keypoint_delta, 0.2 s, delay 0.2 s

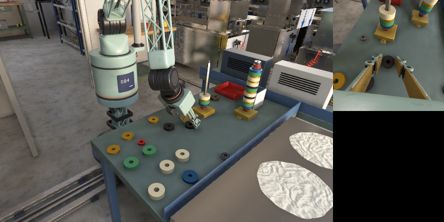R 124 579 859, 38 82 43, 75 0 -66, 51. Camera 609, 1 52 85, 100 -2 0

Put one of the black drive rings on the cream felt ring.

R503457506507501494495501504
